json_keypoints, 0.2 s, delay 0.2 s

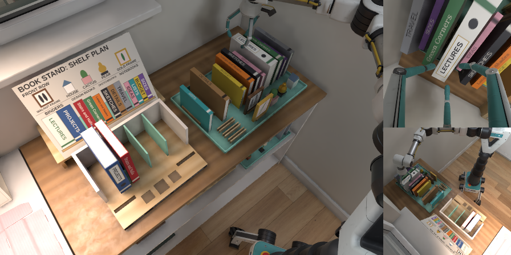R 478 -747 186, 13 -7 -99, 49 87 0, 71, tips 0 -42 199, 37 21 199, -36 21 200. Base. Camera 350 214 1007, 18 -49 -85, -94 -34 0
{"arm": {"points": [462.8, -738.2, 304.5, 455.8, -786.7, 185.9, 500.6, -707.6, 185.7], "thumb": [0.0, -41.8, 199.5], "index": [36.7, 21.0, 199.4], "middle": [-35.9, 21.0, 199.7]}, "base": [0.0, 0.0, 0.000]}

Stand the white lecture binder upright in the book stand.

{"arm": {"points": [462.6, -737.8, 275.5, 455.2, -787.0, 157.2, 500.7, -708.3, 156.5], "thumb": [0.0, -42.5, 199.0], "index": [36.3, 20.7, 200.0], "middle": [-36.6, 21.7, 199.4]}, "base": [0.0, -0.1, 0.000]}
